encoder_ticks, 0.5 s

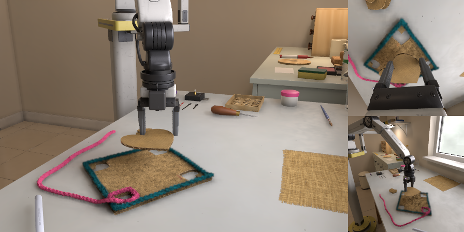R joints 13 72 62 0 46 13, 670 -128 821, 0 0 -100, 44 90 0, 57. Camera 1305 -380 1068, -87 39 -30, 41 91 0
2195,2868,2757,2049,2570,2198,57

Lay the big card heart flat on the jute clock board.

2214,2963,2623,2047,2606,2180,51
